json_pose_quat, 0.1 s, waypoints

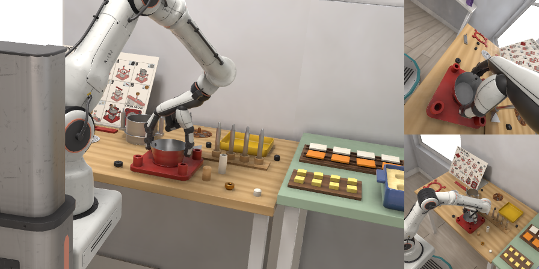R 561 -142 66, 0 0 -100, 26 97 0, 106, tips 22 4 176, 34 133 179, 9 130 178, -15 61 79, -31 60 72. Base. Camera -944 -441 596, 95 13 -30, 16 -98 8
{"arm": {"position": [0.561, -0.142, 0.066], "rotation": [0.002, -0.132, -0.991, 0.000], "gripper": 0.106, "thumb": [0.022, 0.004, 0.176], "index": [0.034, 0.133, 0.179], "middle": [0.009, 0.130, 0.178], "ring": [-0.015, 0.061, 0.079], "little": [-0.031, 0.060, 0.072]}, "base": [0.000, 0.000, 0.000]}

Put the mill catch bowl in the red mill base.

{"arm": {"position": [0.561, -0.142, 0.068], "rotation": [0.001, -0.133, -0.991, 0.002], "gripper": 0.091, "thumb": [0.022, 0.014, 0.177], "index": [0.034, 0.128, 0.179], "middle": [0.009, 0.124, 0.178], "ring": [-0.015, 0.062, 0.079], "little": [-0.030, 0.059, 0.073]}, "base": [0.000, 0.001, 0.001]}
